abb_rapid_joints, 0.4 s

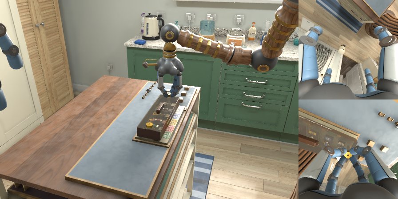R joints 73 32 -86 110 34 -109 127, 568 -313 105, 0 0 -100, -23 -97 0, 20, tips 0 -19 179, 19 0 178, 0 20 179, -21 0 178. L joints -19 101 81 112 -104 -94 -4, 522 553 510, 0 0 -100, 0 -100 0, 195, tips 0 110 179, 110 0 179, 0 -110 179, -110 0 179. Torso joints 566. Base. Camera 91 719 664, 44 -77 -46, -87 -48 -2
T_ROB_R: MoveAbsJ [73.2,31.7,-85.5,110.2,33.8,-109.2,127.4], vmax, fine, tool0;
T_ROB_R: g_MoveTo 20.1;
T_ROB_R: Set_thumb [0.0,-19.4,179.1];
T_ROB_R: Set_index [19.4,0.0,178.3];
T_ROB_R: Set_middle [-0.3,20.3,178.9];
T_ROB_R: Set_ring [-21.1,-0.1,178.0];
T_ROB_L: MoveAbsJ [-18.6,101.2,81.2,111.8,-103.6,-93.8,-4.5], vmax, fine, tool0;
T_ROB_L: g_MoveTo 195.4;
T_ROB_L: Set_thumb [0.0,109.7,178.8];
T_ROB_L: Set_index [109.8,0.0,178.8];
T_ROB_L: Set_middle [0.0,-109.8,178.8];
T_ROB_L: Set_ring [-109.8,0.0,178.8];
Set_torso [566.5];
Set_base [0.0,0.0,0.0];

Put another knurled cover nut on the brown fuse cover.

T_ROB_R: MoveAbsJ [73.7,37.1,-90.3,110.3,38.6,-105.7,121.9], vmax, fine, tool0;
T_ROB_R: g_MoveTo 24.4;
T_ROB_R: Set_thumb [0.0,-22.1,179.5];
T_ROB_R: Set_index [22.0,-0.2,178.3];
T_ROB_R: Set_middle [-0.5,22.9,178.8];
T_ROB_R: Set_ring [-23.0,-0.3,178.2];
Set_base [0.0,0.1,0.0];
